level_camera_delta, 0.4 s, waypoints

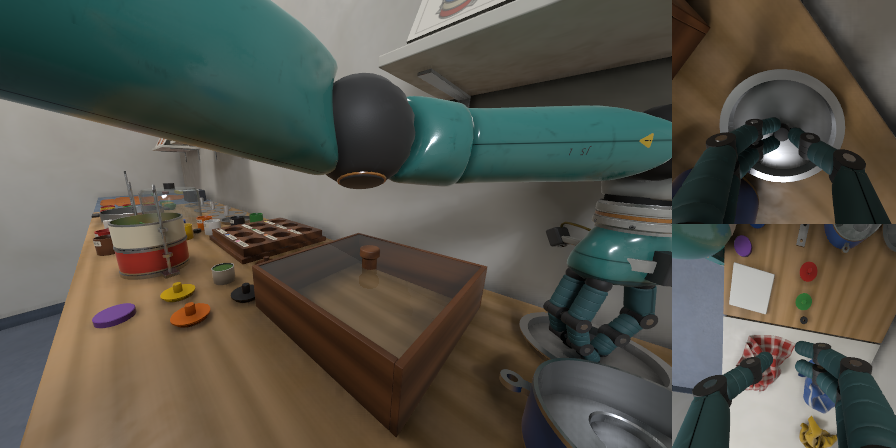R 336 -53 -179, 0 100 -1, 53 1 85, 24, tips 0 -21 145, 12 20 146, -12 20 147. L 317 212 233, -2 100 0, 100 2 -1, 8, tips 0 13 145, 12 -12 146, -12 -12 147. Base. Head 46 14. Camera 230, 0 25 97, 100 0 0

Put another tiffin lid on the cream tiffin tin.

R500500500500500500501t500500500i500501500m500500500 L500479499504500498492t500492497i500505498m500507498 B500500500 E500500
